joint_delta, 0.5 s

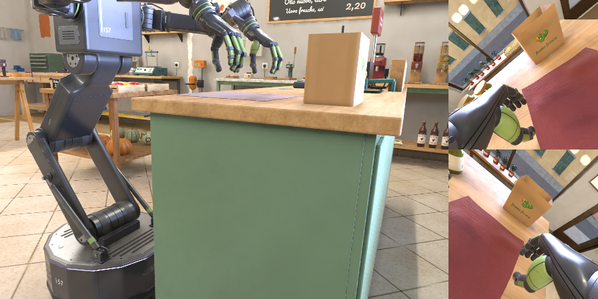R joints 87 29 -87 81 56 -69 58, 632 -119 964, 1 1 -100, 100 0 1, 39, tips 15 22 124, 21 74 125, 4 77 125, -13 78 122, -27 80 110. L joints 84 29 -82 80 53 -71 55, 639 131 963, 1 0 -100, -100 -1 -1, 49, tips 15 -14 124, 21 -78 125, 4 -79 125, -12 -78 122, -27 -80 109. Torso joints 410. Camera 1068 -929 948, -46 86 -23, 88 48 2

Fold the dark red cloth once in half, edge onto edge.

R484621508814458382659507t500495500i500502500m500500501r500500500l500500500 L486625495817474388661496t500498500i500501500m500502500r500500500l500500500
